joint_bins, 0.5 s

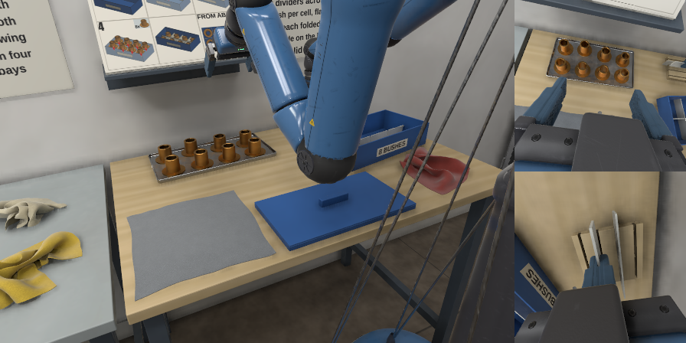R joints 8 48 34 0 -82 -84, 676 -296 86, 0 0 -100, 97 -24 0, 2. L joints -4 4 141 8 -97 -6, 515 156 338, 72 -19 -67, -25 -97 0, 94. Torso joints 796. Base. Camera -217 606 500, 72 -51 -47, -60 -80 -5

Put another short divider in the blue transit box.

130 104 197 128 84 150 1 128 128 128 128 128 128 255 128 128 128 128
